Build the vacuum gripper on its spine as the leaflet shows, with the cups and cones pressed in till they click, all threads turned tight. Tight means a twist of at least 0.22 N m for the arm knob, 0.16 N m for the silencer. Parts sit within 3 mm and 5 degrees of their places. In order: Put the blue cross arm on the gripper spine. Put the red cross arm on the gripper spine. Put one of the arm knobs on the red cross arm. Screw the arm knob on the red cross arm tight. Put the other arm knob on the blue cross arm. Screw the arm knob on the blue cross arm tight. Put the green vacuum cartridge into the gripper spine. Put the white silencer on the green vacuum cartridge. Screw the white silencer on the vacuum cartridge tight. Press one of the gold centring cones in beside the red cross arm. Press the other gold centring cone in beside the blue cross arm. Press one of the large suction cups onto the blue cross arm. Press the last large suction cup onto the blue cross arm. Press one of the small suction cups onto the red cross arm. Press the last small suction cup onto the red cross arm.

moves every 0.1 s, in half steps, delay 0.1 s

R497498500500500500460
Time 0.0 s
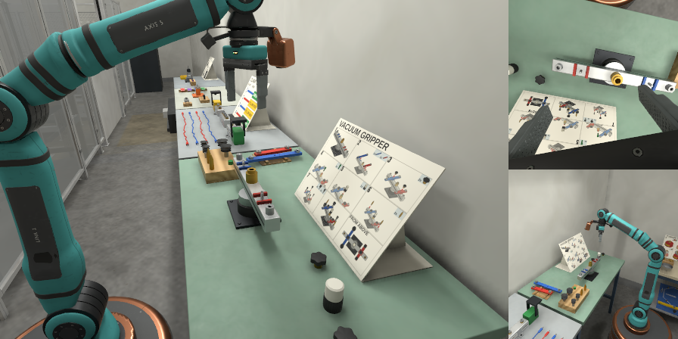C524 R496537432500600500437500578110

R498488506500500500460
R499474514500500500460
R503466541500502500460
R508468576501504498472
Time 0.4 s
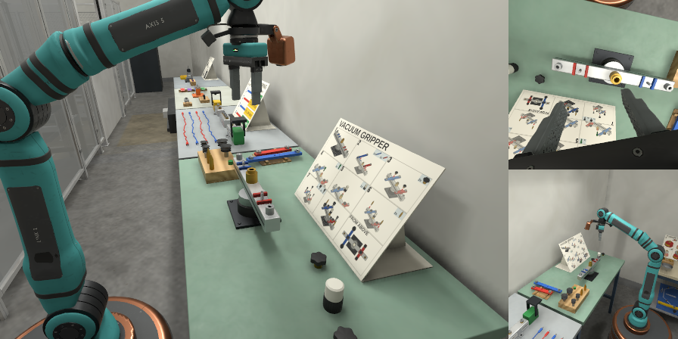C524 R497534433500600500437500578060

R512482610500506500500
R514496631500506500500
R516508639500506500500
R516520640500508500500
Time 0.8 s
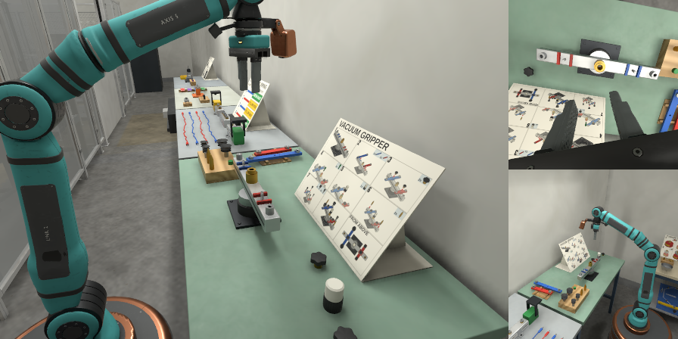C524 R499532451500600499440500580042

R518528640501510498500
R518536639503510500500
R516540636503510500500
R517546635502510501500
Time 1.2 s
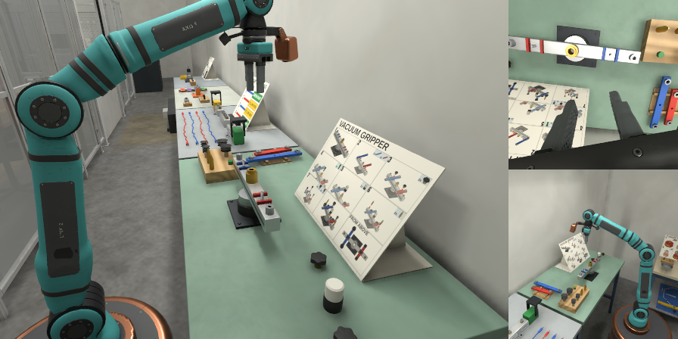C524 R503537475500600499444501583042

R516550635502510501500
R515554633502510501500
R516558630501512498500
R516564626501512498500
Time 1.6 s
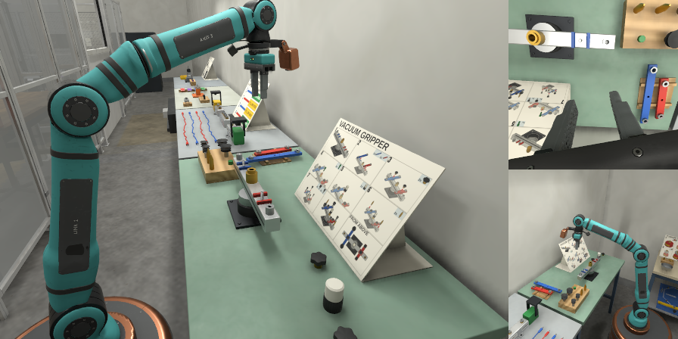C524 R506546498500600500449500586042

R516568625501512498500
R515574622502510501500
R514578618502510501500
R514584613502510501500
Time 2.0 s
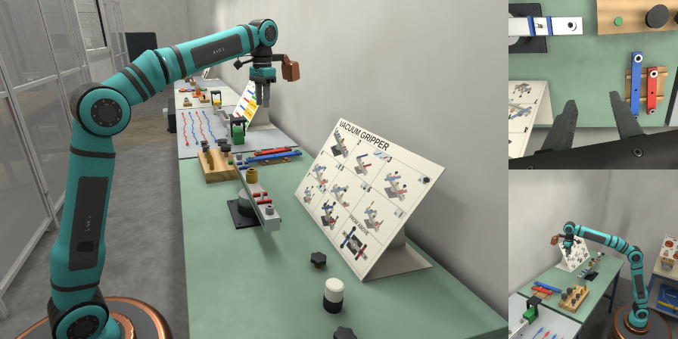C524 R509558519500600499455501589042

R514590607501512498500
R513596603501510498500
R512602595500510500500
R510610587502510501500
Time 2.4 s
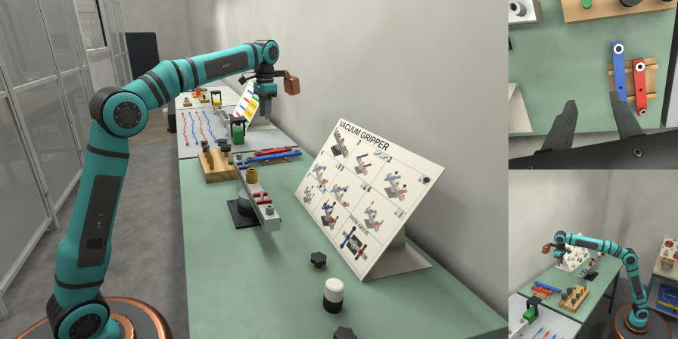C524 R511574538500600499461501592042

R510618576502510501500
R508624566503508499500
R506626552501506498500
R504624536500506500500
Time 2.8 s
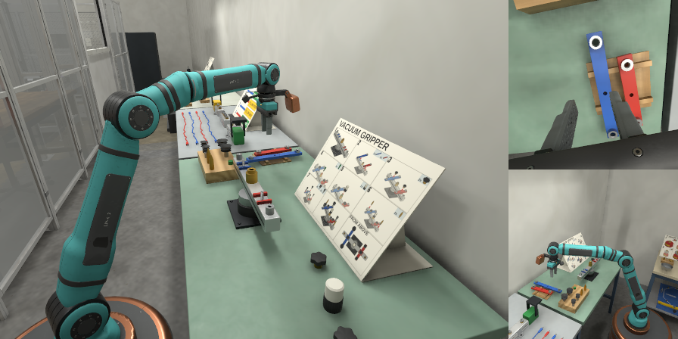C524 R513597552500600500466500594042

R501606522
R501582509
R499550502
R499522497
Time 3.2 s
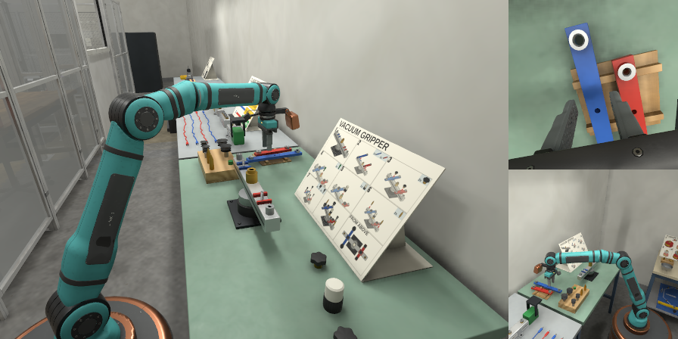C524 R514612555500600499468501595042

hold
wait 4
R497494495
hold
hold
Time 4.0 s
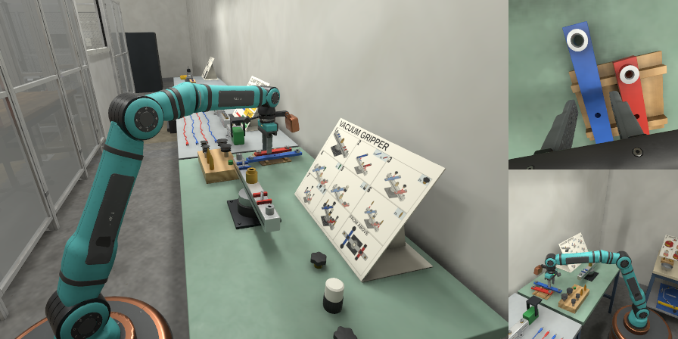C524 R514614555500600499468500595042

hold
R500500500
R502514501
R502532501
